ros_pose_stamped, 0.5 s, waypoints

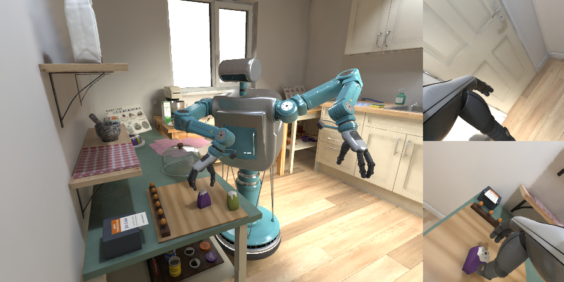R 563 11 108, 0 0 -100, 74 -67 0, 60, tips 15 9 125, 24 84 126, 6 84 125. L 349 530 210, 0 0 -100, -73 -68 0, 96, tips 15 12 123, 21 -106 124, 4 -106 125. Base. Camera 1241 464 556, -82 -49 -30, -51 86 -2
right_pose: {position: {x: 0.5633, y: 0.0109, z: 0.1079}, orientation: {x: 0.913, y: 0.408, z: -0.001, w: 0.001}}
right_gripper: {position: 0.0597}
right_thumb: {thumb_x: 0.0149, thumb_y: 0.0094, thumb_z: 0.1247}
right_index: {index_x: 0.0241, index_y: 0.0841, index_z: 0.1255}
right_middle: {middle_x: 0.0063, middle_y: 0.0842, middle_z: 0.1253}
left_pose: {position: {x: 0.3491, y: 0.5304, z: 0.2103}, orientation: {x: 0.917, y: -0.398, z: -0.001, w: 0.000}}
left_gripper: {position: 0.0960}
left_thumb: {thumb_x: 0.0152, thumb_y: 0.0120, thumb_z: 0.1231}
left_index: {index_x: 0.0212, index_y: -0.1057, index_z: 0.1242}
left_middle: {middle_x: 0.0041, middle_y: -0.1062, middle_z: 0.1253}
base: {forward: 0.0000, left: 0.0000, turn_left: 0.000}

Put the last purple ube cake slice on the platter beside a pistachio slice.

right_pose: {position: {x: 0.5612, y: 0.0096, z: 0.0523}, orientation: {x: 0.913, y: 0.408, z: -0.002, w: 0.001}}
right_gripper: {position: 0.0502}
right_thumb: {thumb_x: 0.0149, thumb_y: 0.0144, thumb_z: 0.1247}
right_index: {index_x: 0.0241, index_y: 0.0779, index_z: 0.1255}
right_middle: {middle_x: 0.0062, middle_y: 0.0778, middle_z: 0.1253}
left_pose: {position: {x: 0.3493, y: 0.5306, z: 0.2104}, orientation: {x: 0.917, y: -0.398, z: -0.001, w: 0.000}}
base: {forward: 0.0001, left: 0.0001, turn_left: 0.000}
